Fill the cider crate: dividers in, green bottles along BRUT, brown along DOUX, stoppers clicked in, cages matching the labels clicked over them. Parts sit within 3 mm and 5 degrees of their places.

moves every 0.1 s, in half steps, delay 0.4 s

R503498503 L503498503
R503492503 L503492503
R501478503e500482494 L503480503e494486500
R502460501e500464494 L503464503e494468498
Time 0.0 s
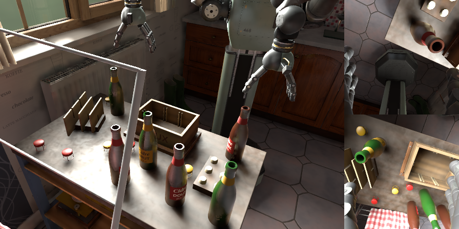C535 R465590493501600501599499487126t500425645i523574647m500574647r477574647e486507565 L584602434500600499401500514126t500576645i523426647m500426647r477426647e641521486

R504450501e500454494 L504452501e494458500
R503450503e502456494 L503452503e493458502
R503458503e500460494 L503458503e494462500
R503472503e496470492 L503472503e495472496
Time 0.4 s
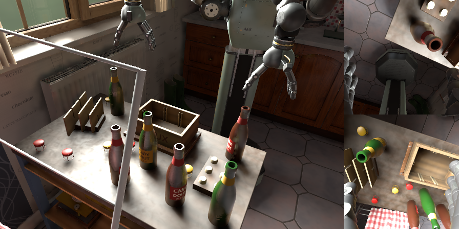C535 R465587493501600501599499487126t500425645i523574647m500574647r477574647e487505565 L584599434500600499401500514126t500576645i523426647m500426647r477426647e640520487

R502488501 L502488501
hold
hold
hold
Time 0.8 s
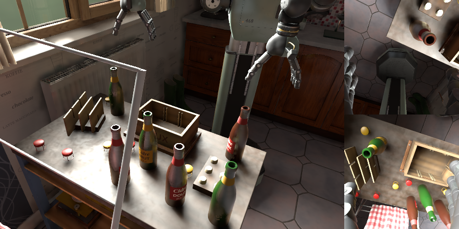C535 R465578493501600501599499487126t500425645i523574647m500574647r477574647e487496565 L584590434500600499401500514126t500576645i523426647m500426647r477426647e640510487

hold
hold
R502498505
R500498506 L503498503
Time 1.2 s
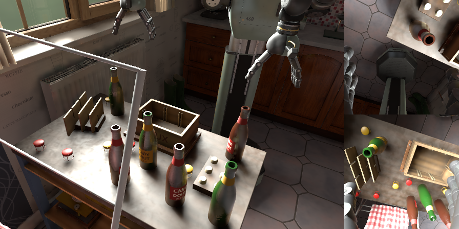C535 R465578493501600501599499487126t500425645i523574647m500574647r477574647e486494565 L583590433500600499401500514126t500576645i523426647m500426647r477426647e640508486

R499500510499502497500
R497502514497504497500
R498502518496504494500
R497504520496504494500
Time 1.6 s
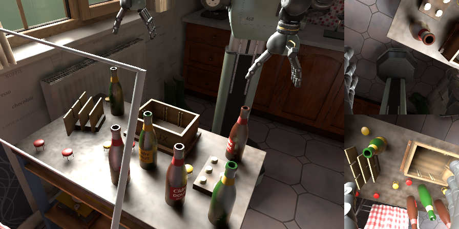C535 R465577493501600501599499487126t500425645i523574647m500574647r477574647e486494565 L584589433500600499401500514126t500576645i523426647m500426647r477426647e640508486

R496508522496504492500
R496510522496504492500
R498514525495506490500
R501518526493506489500
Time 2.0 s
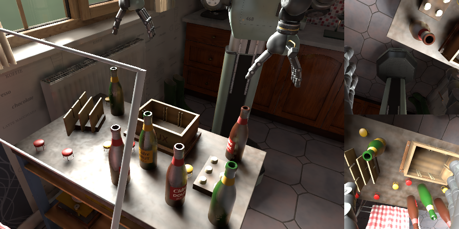C535 R464578496504600498599496484126t500425645i523574647m500574647r477574647e484496569 L584589434500600499401500514126t500576645i523426647m500426647r477426647e640508486

R504520525494504487500
R508524524495502485500
R512528519493502485500
R517532517491502482500
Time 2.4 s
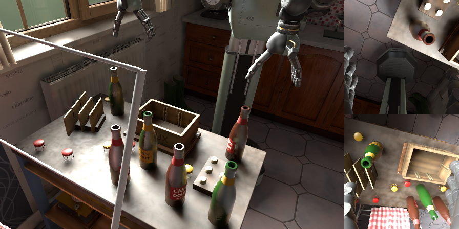C535 R463581500511599495597488481126t500425645i523574647m500574647r477574647e480500575 L584589434500600499401500514126t500576645i523426647m500426647r477426647e640508486

R525532513492500480500
R533534508492498480500e474558519
R540536501492496480500e474566514
R548538496492494480500e475570506
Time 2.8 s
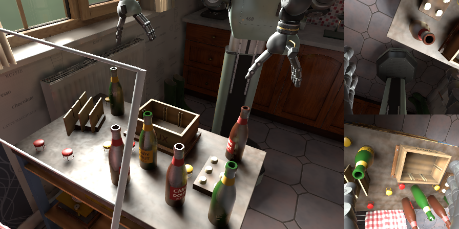C535 R465587504522597489595476480126t500425645i523574647m500574647r477574647e476509583 L584589434500600499401500514126t500576645i523426647m500426647r477426647e640508486

R557536488492492480500e475572500
R565532483490488480500e477572492
R576528478491484478500e479574482
R581524474490482480500e482574472
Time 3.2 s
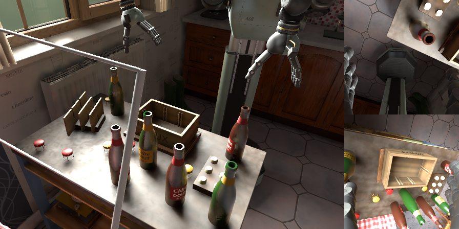C535 R472595505537592483591461484126t500425645i523574647m500574647r477574647e470521589 L584589434500600499401500514126t500576645i523426647m500426647r477426647e640508486

R587516469490480481500e485572463
R595510466491476484500e486568450
R599506465490474486500
R601506466492474487500e495558435
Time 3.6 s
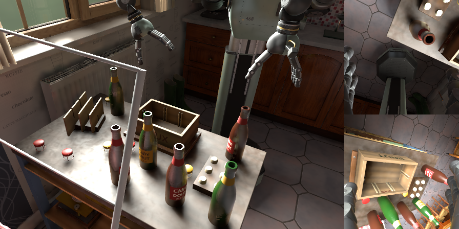C535 R487602500552583482584446495126t500425645i523574647m500574647r477574647e466536588 L584589434500600499401500514126t500576645i523426647m500426647r477426647e641508486

R606502465493472489500e498550421
R607498468494470494500e505534415
R607492472492468499500e507522407
R605490478492466504500e516516402
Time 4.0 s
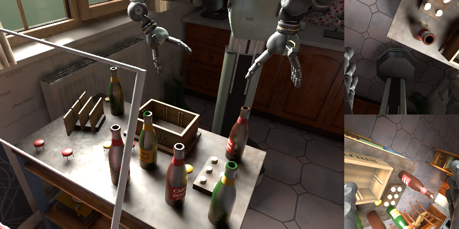C535 R508605492564575487576437514126t500425645i523574647m500574647r477574647e463550579 L584589434500600499401500514126t500576645i523426647m500426647r477426647e641508486

R601486485494466506500e521498404
R597484490492466510500e526486403
R589484493491468514500e528472408
R581486499492468516500e535460413
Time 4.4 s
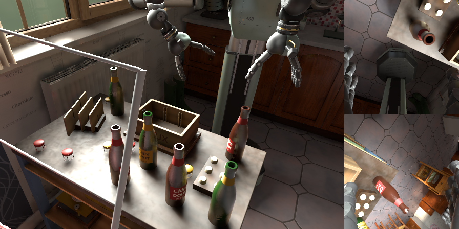C535 R531604485569573499569436535126t500425645i523574647m500574647r477574647e464558561 L584589434500600499401500514126t500576645i523426647m500426647r477426647e641508486

R567486502493472521500e541450421
R552488503494478523500e541444432
R533492503498488525500e535442449
R513494500501502526500e531434466
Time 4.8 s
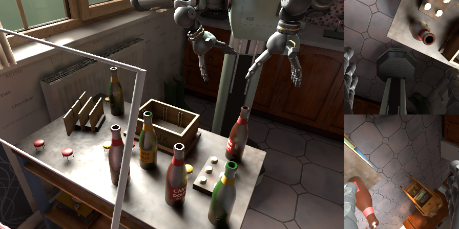C535 R550602483561579512562444555126t500425645i523574647m500574647r477574647e469555540 L584589434500600499401500514126t500576645i523426647m500426647r477426647e641508486

R493496495503516527500e523436483
R482496491504526525500e519440494
R475496491504530525500e517442500
R469494491503532522500e514444507
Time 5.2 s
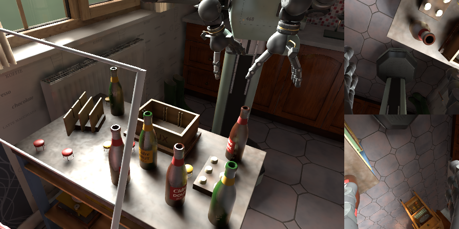C535 R559600483544588517563457564126t500425645i523574647m500574647r477574647e477543526 L584589434500600499401500514126t500576645i523426647m500426647r477426647e640508486

R467492492503532522500e514446509
R467490492502532520500e516450510
R465488492500532519500e514452514
R464488494498530518500e514456514
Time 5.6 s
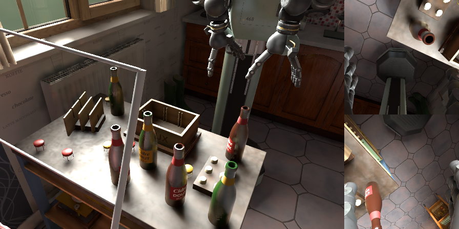C535 R554600481529595513581468549126t500425645i523574647m500574647r477574647e481530525 L583589434500600499401500514126t500576645i523426647m500426647r477426647e640508486

R463488496498528516500e514458515
R463486496499528515500e514460515
R465486496497526514500e512464515
R467486497496524511500e512468515
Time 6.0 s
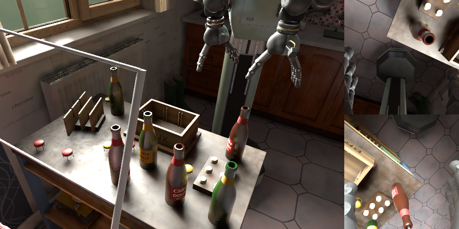C535 R545598479518598508594481527126t500425645i523574647m500574647r477574647e483519528 L584589434500600499401500514126t500576645i523426647m500426647r477426647e640508486

R471486498497522509500e510472514
R473486499497520509500e511478512
R477488498497518508500e509480510
R481490500497514508500e508484507
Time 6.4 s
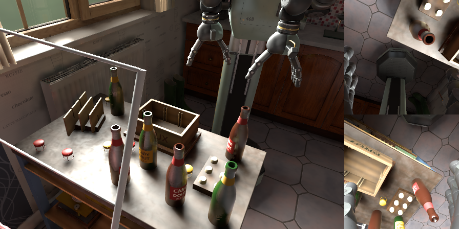C535 R538596477509599505599490510126t500425645i523574647m500574647r477574647e486510532 L584589434500600499401500514126t500576645i523426647m500426647r477426647e640508486

R485490501498512506500e507486505
R489492502499510504500e505490504
R493494502499506504500e504494501
Re504496499
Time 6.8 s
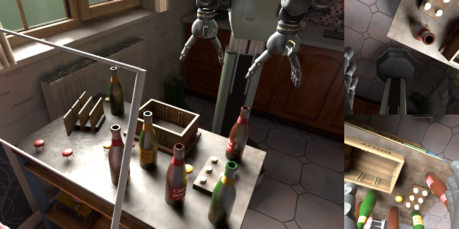C535 R531594476504600502600497494126t500425645i523574647m500574647r477574647e487505536 L584589434500600499401500514126t500576645i523426647m500426647r477426647e640508486

hold
hold
hold
hold
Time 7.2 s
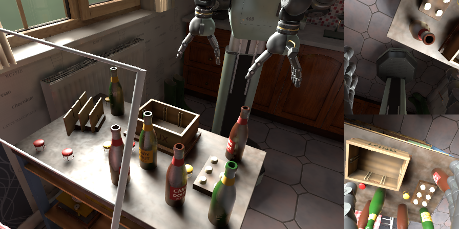C535 R528592476500600500599500487126t500425645i523574647m500574647r477574647e488503538 L584589434500600499401500514126t500576645i523426647m500426647r477426647e640508486

R503496503
R505496504
hold
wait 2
B503497496
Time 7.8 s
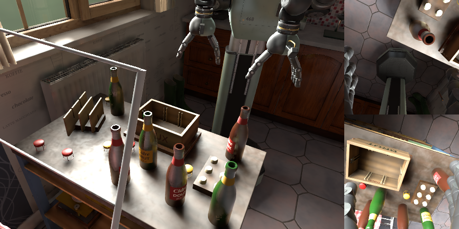C535 R528592476500600500599500487126t500425645i523574647m500574647r477574647e488502538 L584589434500600499401500514126t500576645i523426647m500426647r477426647e640508486

B510489486
B519479472
B527469459
B533460449
B537455443
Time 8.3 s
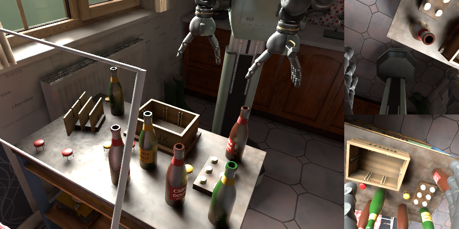C535 R528592477500600500599500487126t500425645i523574647m500574647r477574647e488502538 L583589434500600499401500515126t500576645i523426647m500426647r477426647e639508486

B539452439
B537454441
B535457445
B530464453
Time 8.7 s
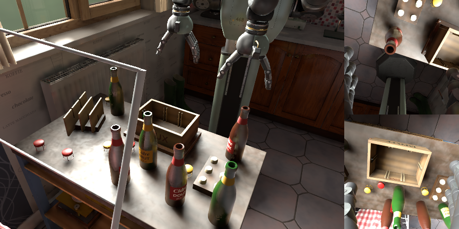C535 R503592478499600501597501475126t500425645i523574647m500574647r477574647e470502543 L553590428499600500403499526126t500576645i523426647m500426647r477426647e614508475

B522473464
B514483478
B506493491
hold
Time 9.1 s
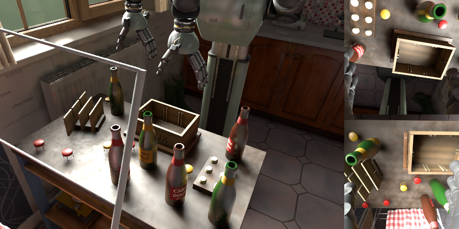C535 R462592486500600500591500459126t500425645i523574647m500574647r477574647e442502557 L503590429500600499409500542126t500576645i523426647m500426647r477426647e573508463

hold
hold
hold
hold
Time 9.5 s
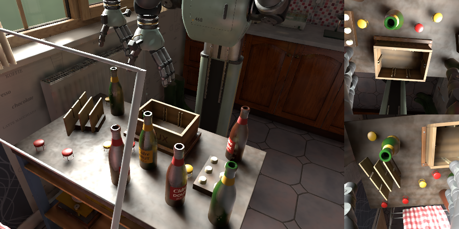C535 R446592492500600500588500452126t500425645i523574647m500574647r477574647e432502564 L482589432500600499413500549126t500576645i523426647m500426647r477426647e556507460

hold
hold
hold
hold
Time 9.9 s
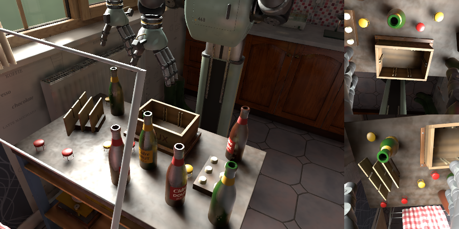C535 R448592492500600500588500452126t500425645i523574647m500574647r477574647e432502563 L484589432499600499413500549126t500576645i523426647m500426647r477426647e556508461

R498498499500498500500t500502500i500498500m500498500r500498500 L511494498500494500500
R492500499t500505500i500495500m500495500r500495500 L523490495500488500500
R490502499499496497500t500508500i500492500m500492500r500492500 L547496487500484500500
R491502497499494497500t500510500i500490500m500490500r500490500 L573506479500480500500
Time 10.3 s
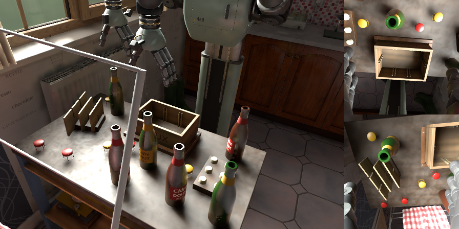C535 R447592492500600500588500452126t500425645i523574647m500574647r477574647e432502563 L484589432500600499413500549126t500576645i523426647m500426647r477426647e556508461

R487510495500494500500t500510500i500489500m500489500r500489500 L592516473500478500500
R481520493500496500500t500508500i500489500m500489500r500489500 L602520468499476502500
R475528491498494499500t500507499i500489499m500489499r500489499 L605522467500472500500
R471530492498494499500t500506499i500489499m500489499r500489499 L604522469500470500500
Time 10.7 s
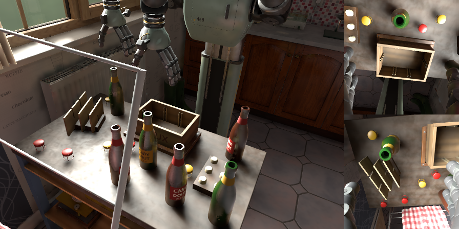C535 R445592492501600500589499454121t500429645i523568647m500568647r477568647e432503564 L488588430500600499409500542126t500576645i523426647m500426647r477426647e560507458

R467534492499494497500t500506500i500489500m500489500r500489500 L602522470500470500500
R465538492499492497500t500507499i500489500m500489500r500489500e482536485 L602522470500470500500
R463540491499492497500t500509499i500489500m500489500r500489500e480538484 L604524469500470500500
R463540489498492499500t500510500i500488500m500488500r500488500e487530483 L604524469500472500500
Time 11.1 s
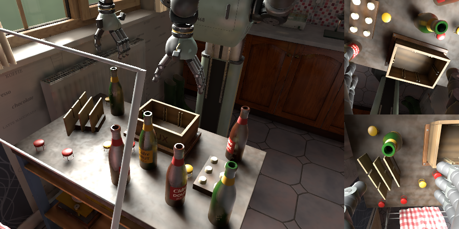C535 R442596490502600500590498457100t500439646i523557647m500557647r477557647e430505563 L506592424499600499404499527126t500576645i523426647m500426647r477426647e581507447

R463540489498490499500t500510500i500488500m500488500r500488500e485536482 L607524468500472500500
R463540491499490497500t500510500i500488500m500488500r500488500e485540482 L602522468501474498500
R461540490499492497500t500510500i500488500m500488500r500488500e487536483 L595522472501476498500
R461540490499492497500t500510500i500488500m500488500r500488500e488540481 L583522476500478500500
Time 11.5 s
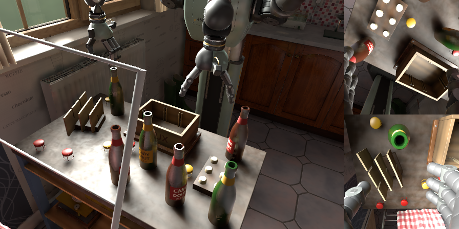C535 R434604488504600499592496462080t500446645i523543646m500543646r477543646e426512561 L528597416499600498400499504126t500576645i523426647m500426647r477426647e601510441

R463540491499492497500t500511500i500495500m500495500r500495500 L557522484500482500500
R463544491498492499500t500512500i500495500m500495500r500495500 L535520491500486500500
R462542489498490499500t500512500e493534476 L514512496500492500500
R461542490499490497500t500512500e493538476 L504504499
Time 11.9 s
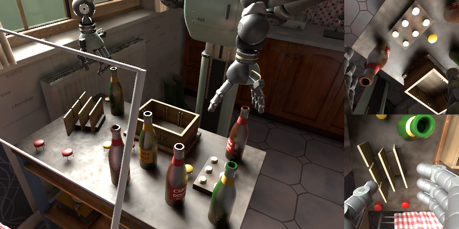C535 R424614485506600499595494469053t500458645i523528647m500528647r477528647e423519558 L553603408499600499402499482126t500576645i523426647m500426647r477426647e620515440

R461542490499492497500t500504499i500497499m500497499r500497499e497536473
R463540491499492497500t500513496i500492498m500492498r500492498e497540471
R465538492499492497500t500502500i500500501m500500501r500500501e500538470
R467538492498494499500t500503499i500500501m500500501r500500501
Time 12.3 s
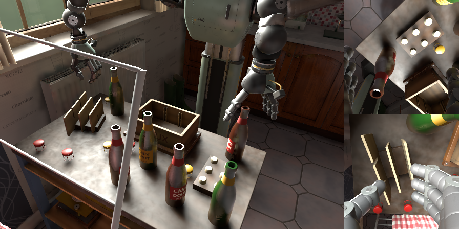C535 R417623483508600499596492475035t500468645i523521647m500521647r477521647e421527554 L561607405499600499404499472126t500576645i523426647m500426647r477426647e626518439

R469538491498494499500t500499502i500504501m500504501r500504501
R473536493500494500500e506534466
R479530495500494500500e503536473
R488526498e503528480
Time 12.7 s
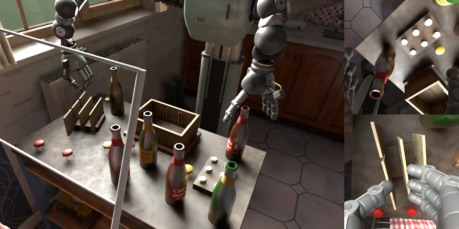C535 R408633480511599499598489482018t500480643i523516646m500516646r477516646e421535549 L561608405499600499404499471126t500576645i523426647m500426647r477426647e626518439

R494522500498498499500e507516479
R496520501498498499500e505514485
R497510501500498500500
hold
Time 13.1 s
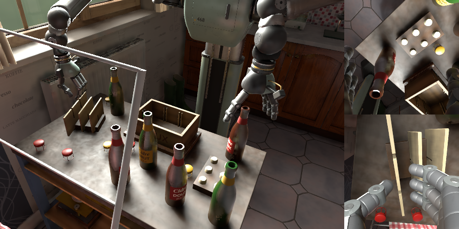C535 R401641478512599499598488487023t500479645i523519647m500519647r477519647e421541543 L561608405499600499404499471126t500576645i523426647m500426647r477426647e626518439

hold
hold
hold
hold
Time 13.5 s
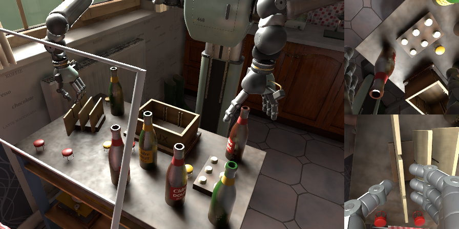C535 R400646478513599499598487488023t500479645i523520647m500520647r477520647e422544541 L561608405499600499404499471126t500576645i523426647m500426647r477426647e626518439

L503498503
R499496502
hold
R501498503 L501498503
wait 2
R507506498t500504500i500496500m500496500r500496500
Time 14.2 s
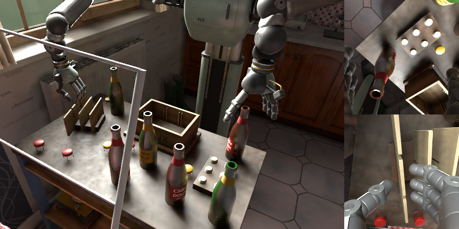C535 R400646478513599499598487488023t500479645i523520647m500520647r477520647e422544541 L561608405499600499404499471126t500576645i523426647m500426647r477426647e627518440

R510516495500498500500t500506500i500495500m500495500r500495500
R508522496i500495500m500495500r500495500
R504526499t500506500i500495500m500495500r500495500e500528489
R502524501t500506500i500495500m500495500r500495500e499530491
R501522504t500505500i500495500m500495500r500495500 L501498503
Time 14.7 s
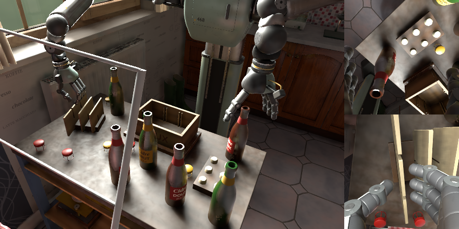C535 R400647478513599499599487488020t500480645i523518647m500518647r477518647e422544541 L561607405499600499404499471126t500576645i523426647m500426647r477426647e627518440

R503512503t500506500i500495500m500495500r500495500
Rt500506500i500495500m500495500r500495500
Rt500501500i500494500m500494500r500497500
Rt500512494i500494497m500494497r500494497
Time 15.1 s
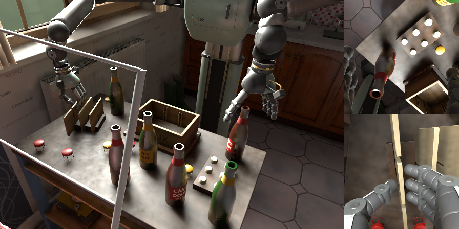C535 R401652477513599500599487489008t500487645i523512647m500512647r477512647e422549540 L561608405499600499404499471126t500576645i523426647m500426647r477426647e627518439

Rt500524486i500488494m500488494r500488494
Rt500533478i500484491m500484491r500483491
R501494503
R501478503t500531480i500483492m500483492r500483492
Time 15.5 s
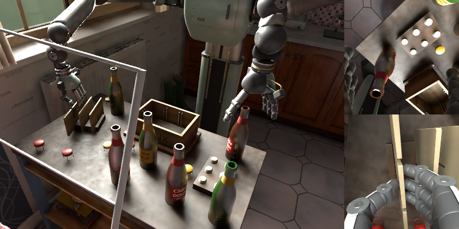C535 R401653477513599499599487489003t500488646i523509648m500509648r477509647e422550540 L561607405499600499404499471126t500576645i523426647m500426647r477426647e627518440

R502458501
R503440499500494500500
R503426497500490500500
R508410488500484500500
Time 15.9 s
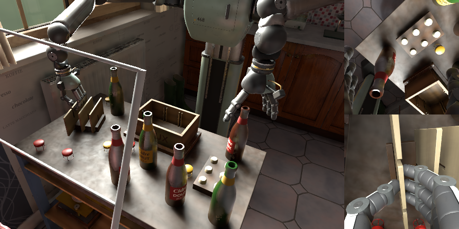C535 R401653477513599500599487489000t500491644i523508646m500508646r477508646e422550540 L561607405499600499404499471126t500576645i523426647m500426647r477426647e627518439

R516402480500476500500
R528414474500472500500
R545434474502472501500
R568456475502472501500e521466476
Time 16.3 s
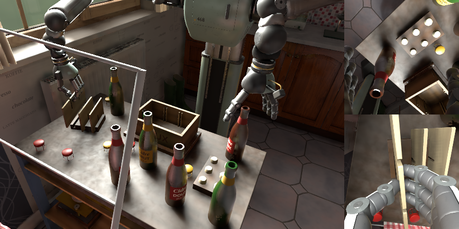C535 R401640476513599500599487494000t500491644i523508646m500508646r477508646e422544541 L561607405499600499404499471126t500576645i523426647m500426647r477426647e627518440

R586474477500470500500e516472484
R599490484500470500500e515474486
R606500489500470500500e516478484
R611506490500470500500e516486480
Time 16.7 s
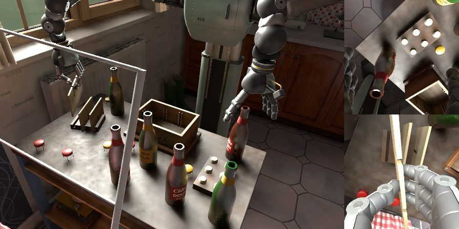C535 R406624471512599502599488512000t500491644i523508646m500508646r477508646e425534537 L561607405499600499404499471126t500576645i523426647m500426647r477426647e627518440

R613508491500472500500
R613508491500470500500
R611506492500468500500
R611502492500468500500
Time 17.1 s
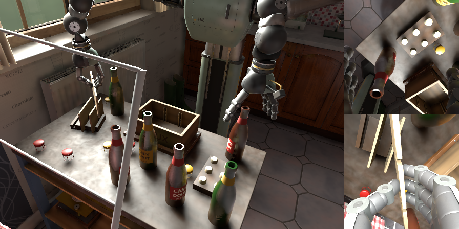C535 R427622467511599505593488534000t500491644i523508646m500508646r477508646e428528535 L561607405499600499404499471126t500576645i523426647m500426647r477426647e627518440

R613500491500468500500
R613500493498470499500e540492453
R612502495498470499500e544492452
R611502499500472500500e547496451
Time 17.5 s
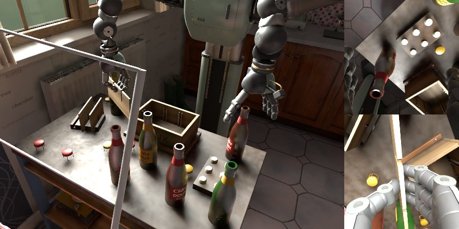C535 R451623465509599508583488554000t500491644i523508646m500508646r477508646e432526529 L561607405499600499404499471126t500576645i523426647m500426647r477426647e627518439

R608504500501472498500e550500450
R593508501501474498500
R571512502500478500500
R544516503498484499500
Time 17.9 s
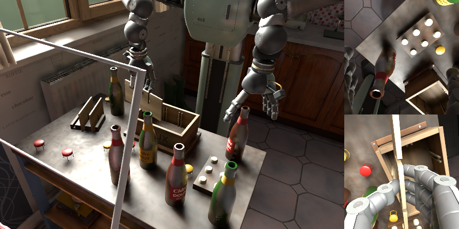C535 R478624463506599509566489574000t500491644i523508646m500508646r477508646e440525519 L561608405499600499404499471126t500576645i523426647m500426647r477426647e627518440

R518516504498490499500
R503510503
R499502504501498498500
hold
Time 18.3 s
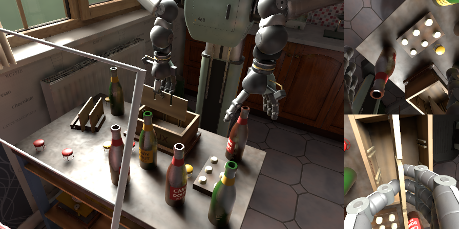C535 R497627462505599511552489585000t500491644i523508646m500508646r477508646e450525510 L562608405499600499404499471126t500576645i523426647m500426647r477426647e627518440

R499498502
R499498502
R499500504503500499500
R500504506
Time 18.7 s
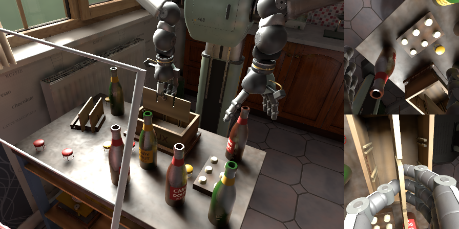C535 R498629462505599511549488586000t500491644i523508646m500508646r477508646e451526508 L561608405499600499404499471126t500576645i523426647m500426647r477426647e626518440

R501508504503498499500
R499508504
R499508502
R499508502
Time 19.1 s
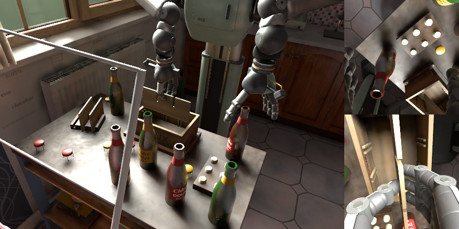C535 R498629462506599512549487586000t500491644i523508646m500508646r477508646e451527508 L562608405499600499404499471126t500576645i523426647m500426647r477426647e627518440

R499510502
R499510504
R501510504
R501508504
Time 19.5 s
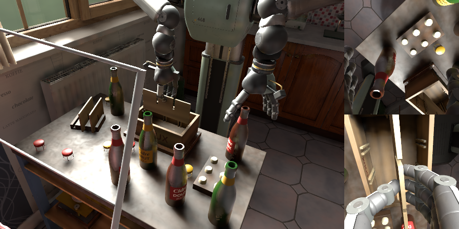C535 R498631463506599513548486587000t500491644i523508646m500508646r477508646e451528507 L562608405499600499404499471126t500576645i523426647m500426647r477426647e627518440

R499508502
R499508502
R499506504
hold
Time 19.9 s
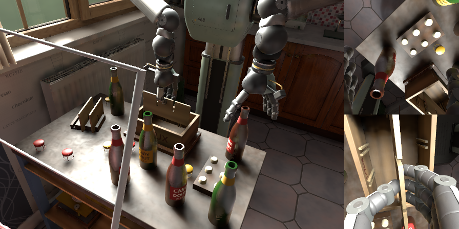C535 R498634463506599513548486587000t500491644i523508646m500508646r477508646e451530507 L562608405499600499404499471126t500576645i523426647m500426647r477426647e627518440

hold
Rt500530481i500483491m500482491
hold
hold
